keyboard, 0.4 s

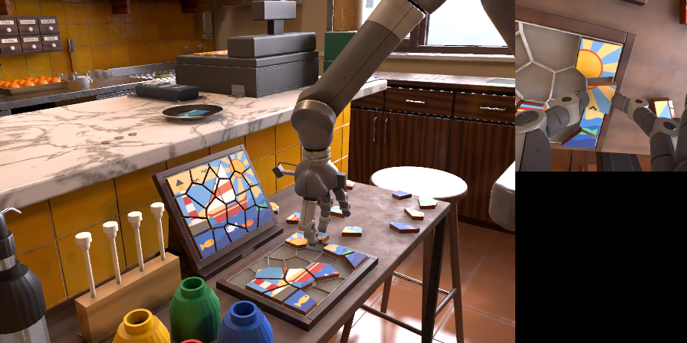R 125 462 910, 5 100 8, 50 -9 86, 28, tips 0 -28 176, 30 113 167, 0 24 177, -30 107 170. Base. Camera 517, -1 33 94, 100 3 0

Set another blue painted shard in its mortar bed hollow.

> f1 s2 x15
